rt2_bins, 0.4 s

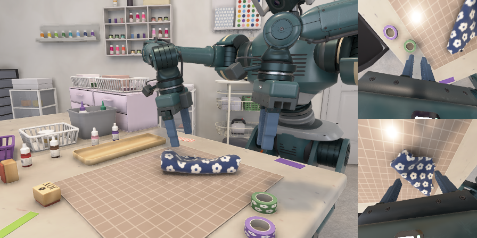R 459 -88 94, -17 12 -98, -91 -41 11, 84. L 449 143 127, 7 -4 -100, -70 -71 -2, 18. Base. Camera 889 360 271, -67 -71 -21, -73 68 -1

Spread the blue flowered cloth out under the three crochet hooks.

0 116 150 124 116 105 174 61 134 156 131 133 140 126 212 128 128 128
